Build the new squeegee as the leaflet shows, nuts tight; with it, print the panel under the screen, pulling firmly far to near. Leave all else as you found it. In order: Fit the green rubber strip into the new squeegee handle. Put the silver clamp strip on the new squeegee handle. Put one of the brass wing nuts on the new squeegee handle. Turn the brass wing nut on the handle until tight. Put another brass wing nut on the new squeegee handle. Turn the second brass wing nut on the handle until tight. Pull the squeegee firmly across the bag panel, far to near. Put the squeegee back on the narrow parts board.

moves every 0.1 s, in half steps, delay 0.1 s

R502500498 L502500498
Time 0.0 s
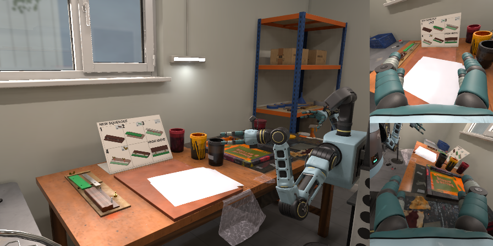C512 R705585683414521452448462577112t519434631i519566631m481566631r481434631e769638671 L547578540416518551554519582112t519566631i519434631m481434631r481566631e610641503

R502496498 L502496498
R502488498e500490500 L502488498e500490500
R502478500e500478500 L502476500e500478500
R502466500e500466498 L502464500e500466502
R502454500e500454500 L502454500e500454500
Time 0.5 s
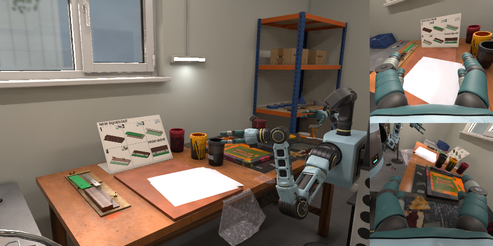C512 R705583683414521452448462577112t519434631i519566631m481566631r481434631e769635671 L547575540416518551554519582112t519566631i519434631m481434631r481566631e610638503

R502442498e501444504 L502442498e498444498
R502432498e501436506 L502434498e495436495
R502436498e501438504 L502436498e495438497
R502440500e500442502 L502440498e498442498
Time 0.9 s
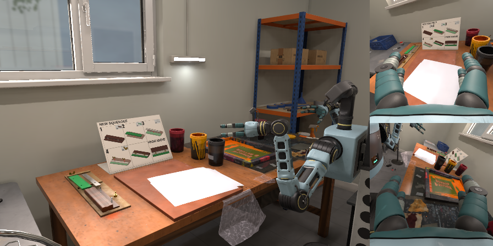C512 R705574683415521452448462577112t519434631i519566631m481566631r481434631e770625672 L547566540416519551554519582112t519566631i519434631m481434631r481566631e609629503

R502444500e500446500 L502442498e500444500
R502442498e500444500 L502442500e500444500
R502442498e500444500 L502442500e500444500
R502444498e500446500 L502444500e502446500
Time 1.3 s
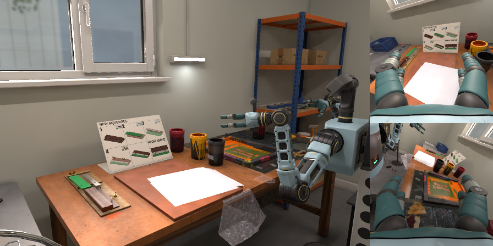C512 R705566683415521452448462577112t519434631i519566631m481566631r481434631e770618672 L547558540416518551554519582112t519566631i519434631m481434631r481566631e609622502

R502444500e500444500 L502444498e500446500
R502446500e500446500 L502446498e502446500
R502444498e500444500 L502444498e500446500
R502446498e500446498 L502446498e502448502
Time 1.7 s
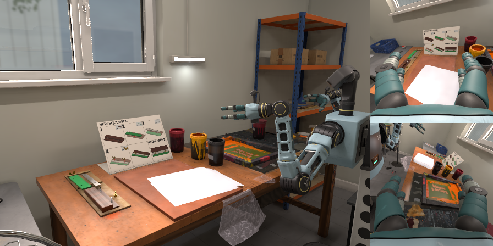C512 R705555683414521452448462577112t519434631i519566631m481566631r481434631e770607672 L547548540416518551554519582112t519566631i519434631m481434631r481566631e609610502

R502442498e500444500 L502442498e500444500
R502444498e500446500 L502444498e500446502
R502442498e500444500 L502442500e500444500
R502442500e500444500 L502442500e500444500
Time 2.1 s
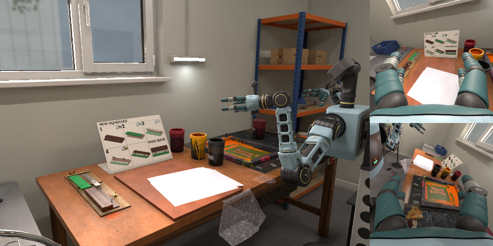C512 R705546683414521452448462577112t519434631i519566631m481566631r481434631e770598672 L547539540416518551554519582112t519566631i519434631m481434631r481566631e609601503

R502442500e500444500 L502442498e500444500
R502444500e500444500 L502444498e500444500
R502446498e500446500 L502446498e502446500
R502446498e500448498 L503446497e502448502
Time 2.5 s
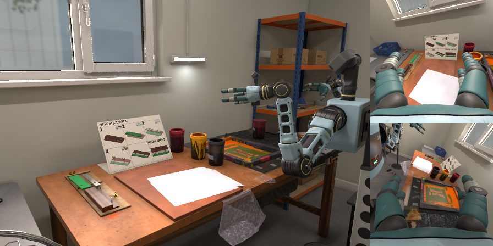C512 R705537683414521452448462577112t519434631i519566631m481566631r481434631e770589672 L547529540416518551554519582112t519566631i519434631m481434631r481566631e609592502

R502452498e499452496 L503452497e505454505
R502462498e499460494 L502460498e507462505
R502474498e499472494 L502474500e505474503
hold
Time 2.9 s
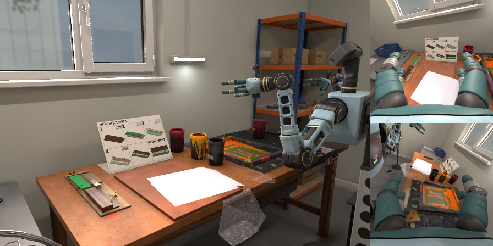C512 R705530683414521452448462577112t519434631i519566631m481566631r481434631e769583672 L547523540416518551554519582112t519566631i519434631m481434631r481566631e609587503

hold
hold
hold
B501502501
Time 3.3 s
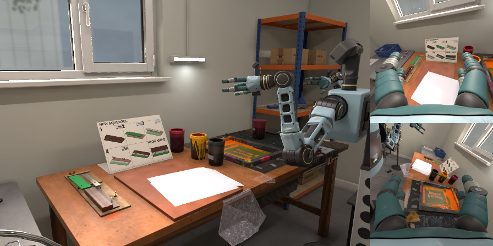C512 R705529683414521452448462577112t519434631i519566631m481566631r481434631e769581671 L547521540416518551554519582112t519566631i519434631m481434631r481566631e610585503

B503509505
B506520511
B509532518
B512542524
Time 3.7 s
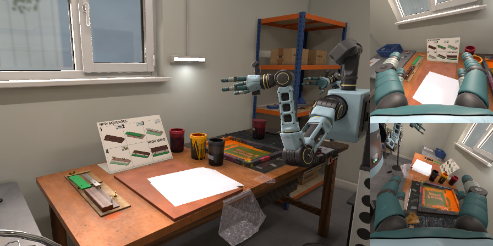C512 R698529681415520450447462576112t519434631i519566631m481566631r481434631e759581669 L544520534415518549552519583112t519566631i519434631m481434631r481566631e605585496

B514550528
B515556531
B516560533
B516561534
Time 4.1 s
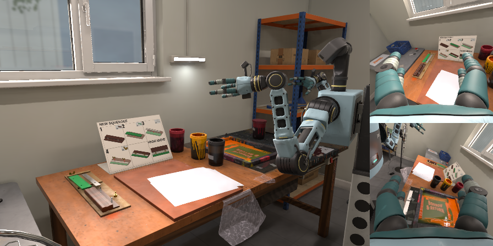C512 R671529669420521444441462571112t519434631i519566631m481566631r481434631e737581663 L528521510411519543546519587112t519566631i519434631m481434631r481566631e595585480

B516559533
B515555531
B514549528
B512541523
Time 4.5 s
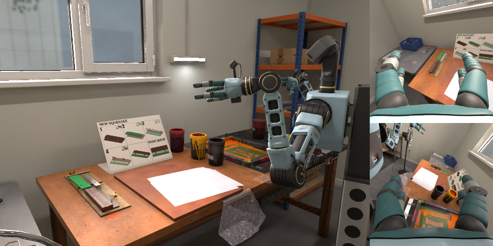C512 R638529649426521436434462565112t519434631i519566631m481566631r481434631e704581651 L512522478408519533537519591112t519566631i519434631m481434631r481566631e582585454

B509531517
B505519511
B502507505
hold
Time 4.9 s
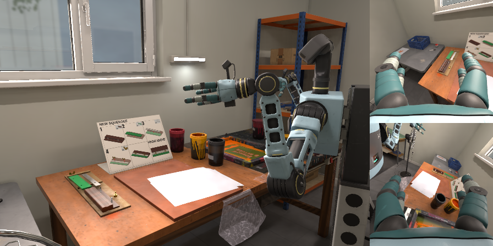C512 R620529637430521432430462561112t519434631i519566631m481566631r481434631e687581643 L505522458406519528532518593112t519566631i519434631m481434631r481566631e575585439

hold
hold
hold
hold
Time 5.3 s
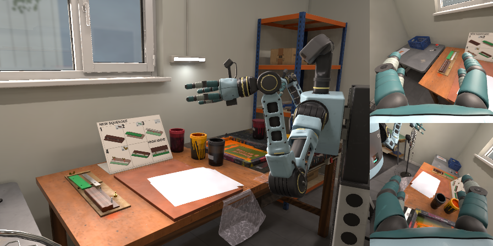C512 R622529639429520432430462561112t519434631i519566631m481566631r481434631e687581643 L506521460406518528531519593112t519566631i519434631m481434631r481566631e576585440

hold
hold
hold
hold
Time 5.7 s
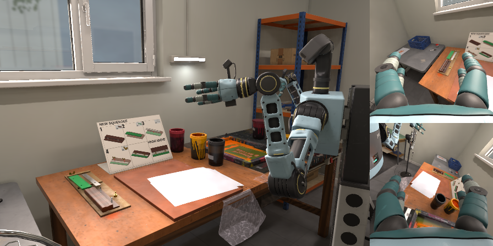C512 R621529638429521432430462561112t519434631i519566631m481566631r481434631e687581643 L506521460406518528531519593112t519566631i519434631m481434631r481566631e576585440

hold
hold
B503504499
B507511497
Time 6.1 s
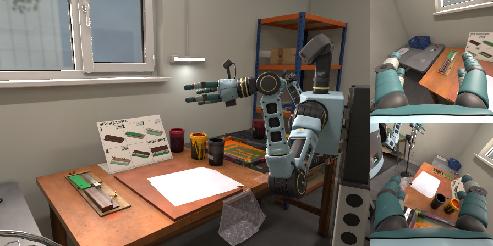C512 R621529638429521432430462561112t519434631i519566631m481566631r481434631e687581643 L505521460406518528531519593112t519566631i519434631m481434631r481566631e576585440

B512519496
B517527494
B521534492
B525540491
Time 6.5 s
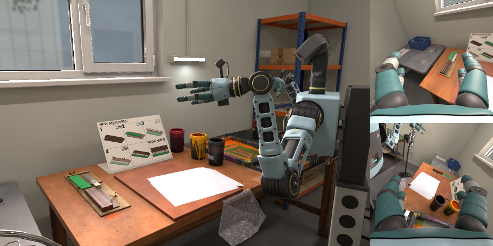C512 R614529633428520433431462562112t519434631i519566631m481566631r481434631e677581635 L495521457406518530533519593112t519566631i519434631m481434631r481566631e562585435

B529545490
B532549489
B534553488
B535556487
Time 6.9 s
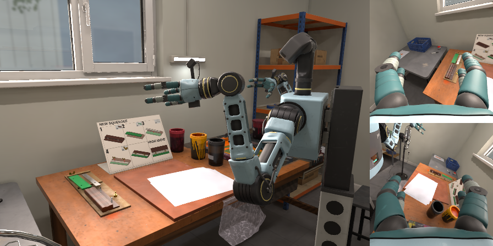C512 R598529624426520435433462564112t519434631i519566631m481566631r481434631e663581626 L475521451407518532535519592112t519566631i519434631m481434631r481566631e543585428

B536557486
B537557487
B537557487
B535555487
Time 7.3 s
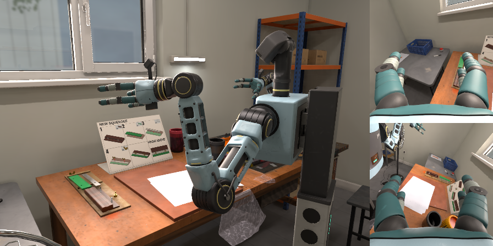C512 R575529612424521438436462566112t519434631i519566631m481566631r481434631e641581611 L445521444408518536539519590112t519566631i519434631m481434631r481566631e513585418

B533552488
B531548489
B528543490
B524537491
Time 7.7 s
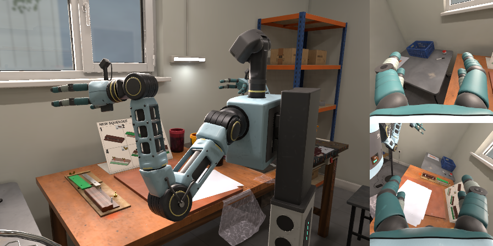C512 R554529602422521441438462569112t519434631i519566631m481566631r481434631e620581599 L417521438410519539542519589112t519566631i519434631m481434631r481566631e485585410

B520531493
B515524495
B510517496
B506509498
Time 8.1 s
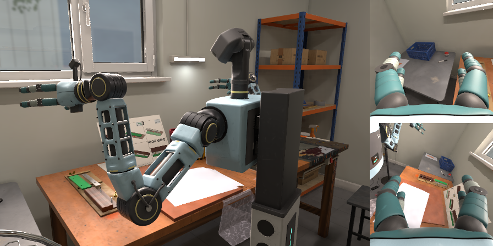C512 R540529595420521443440462570112t519434631i519566631m481566631r481434631e606581591 L399522436411519541545519588112t519566631i519434631m481434631r481566631e466585406

B504504499
B510506497
B521514495
B531521493
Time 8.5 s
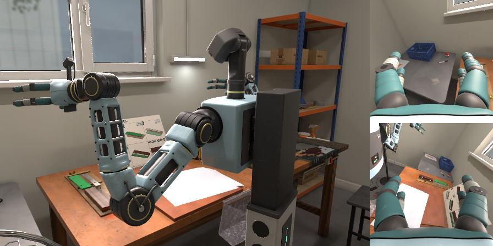C512 R538529596420520444441462571112t519434631i519566631m481566631r481434631e600581590 L397520437411518542545519587112t519566631i519434631m481434631r481566631e459585407

B540527490
B547531489
B550533488
B551533488
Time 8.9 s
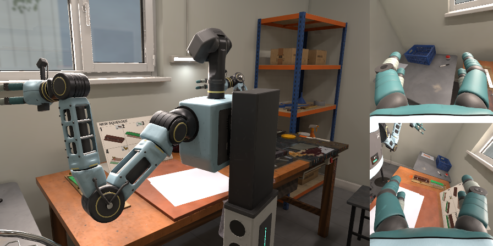C512 R518529597418521446443462573112t519434631i519566631m481566631r481434631e580581590 L371521443412518545548519586112t519566631i519434631m481434631r481566631e433585411

B550533488
B546530489
B539526490
B531521492
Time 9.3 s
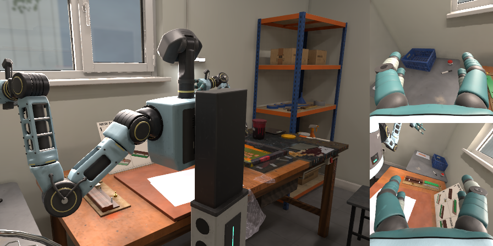C512 R496529601416521449445462575112t519434631i519566631m481566631r481434631e560581591 L344522451414519548551519584112t519566631i519434631m481434631r481566631e406585417

B522515495
B511507498
hold
hold
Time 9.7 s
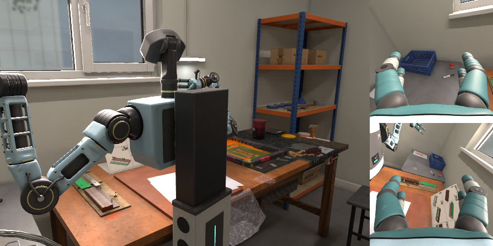C512 R488529602416521450446462575112t519434631i519566631m481566631r481434631e554581591 L334522455415519549552519583112t519566631i519434631m481434631r481566631e399585419

hold
hold
hold
hold
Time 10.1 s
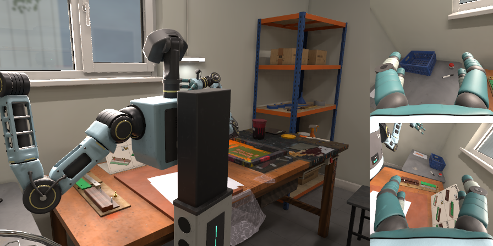C512 R489529602416521450446462575112t519434631i519566631m481566631r481434631e554581591 L335521455415519549552519583112t519566631i519434631m481434631r481566631e399585419

hold
hold
hold
hold
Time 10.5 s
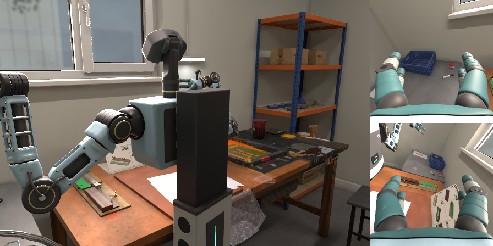C512 R489529602416521450446462575112t519434631i519566631m481566631r481434631e554581591 L335521455415518549552519583112t519566631i519434631m481434631r481566631e399585419

hold
hold
R485512499505498497500t500502500i500498500m500498500r500502500 L493512514497500497500t500498500i500503500m500503500r500497500
R466528502511496493500t500512500i500488500m500488500r500512500 L483526533494500491500t500488500i500512500m500512500r500488500
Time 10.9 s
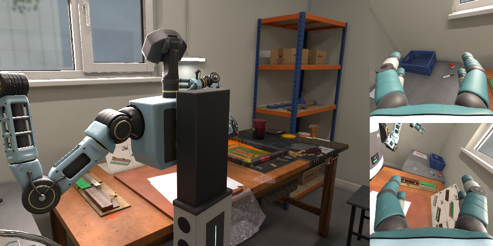C512 R489529602416521450446462575112t519434631i519566631m481566631r481434631e554581592 L335521455415519549552519583112t519566631i519434631m481434631r481566631e399585419

R438548506518492488500 L466544557488500484500t500488500i500512500m500512500r500488500
R416564509523488483500t500511500i500489500m500489500r500511500 L456560576485500479500t500489500i500511500m500511500r500489500
R397580507526486480500t500511499i500490499m500490499r500510499 L445574592480502474500t500489500i500511500m500511500r500489500
R384590502530484477500t500511500i500489500m500489500r500511500 L442584605479502470500t500489500i500511500m500511500r500489500
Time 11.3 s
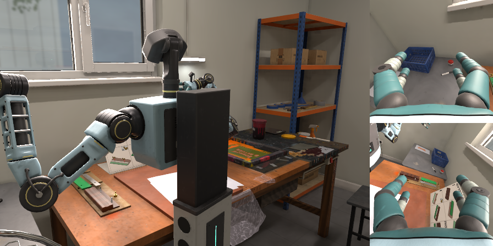C512 R478537603420532448439459568089t519448631i519553632m481553632r481447632e553577594 L329529464417529547554520582089t519552631i519447631m481447631r481553631e398581417

R377596489530482477500t500511500i500489500m500489500r500511500e494434538 L446592615476502468500t500489500i500511500m500511500r500489500
R376598479530482477500t500512500i500488500m500488500r500512500e483430543 L455596617476502468500t500489500i500511500m500511500r500489500
R387592470526484480500t500512500i500489500m500489500r500511500e464450541 L468594612479502472500t500497500i500504500m500504500r500496500
R397584464523486485500t500512500i500489500m500489500r500511500e442486534 L483590604482502473500t500486498i500522497m500522497r500478497e462398496
